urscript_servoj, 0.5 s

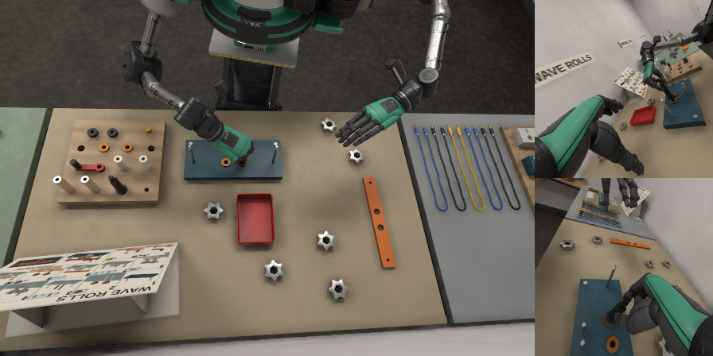R joints 35 22 -38 109 66 -86 -11, 380 19 120, -25 9 -96, 34 94 0, 6, tips 15 32 124, 15 61 125, 7 45 62, -10 42 56, -22 42 51. L joints 91 121 -100 129 150 -42 -80, 330 312 214, 32 -39 -87, -55 67 -50, 96, tips 15 12 123, 21 -106 124, 4 -106 125, -13 -107 122, -28 -104 102. Torso joints 321. Base. Camera 817 74 924, -41 3 -91, -13 99 9
servoj([0.6131, 0.3877, -0.6643, 1.9040, 1.1471, -1.4983, -0.1953]) # right
rq_move(238) # right
set_thumb([0.015, 0.032, 0.124]) # right
set_index([0.015, 0.061, 0.125]) # right
set_middle([0.007, 0.045, 0.062]) # right
set_ring([-0.010, 0.042, 0.056]) # right
set_little([-0.022, 0.042, 0.051]) # right
servoj([1.5855, 2.1166, -1.7538, 2.2584, 2.6159, -0.7309, -1.3880]) # left
rq_move(0) # left
set_thumb([0.015, 0.012, 0.123]) # left
set_index([0.021, -0.106, 0.124]) # left
set_middle([0.004, -0.106, 0.125]) # left
set_ring([-0.013, -0.107, 0.122]) # left
set_little([-0.028, -0.104, 0.102]) # left
set_torso([0.321])
set_base([0.000, 0.000, 0.0000])

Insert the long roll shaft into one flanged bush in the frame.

servoj([0.5997, 0.3928, -0.6683, 1.8991, 1.1418, -1.4843, -0.2086]) # right
rq_move(255) # right
set_thumb([0.017, 0.050, 0.118]) # right
set_index([0.018, 0.042, 0.119]) # right
set_ring([-0.011, 0.043, 0.055]) # right
set_little([-0.021, 0.041, 0.051]) # right
set_base([0.000, 0.000, 0.0001])
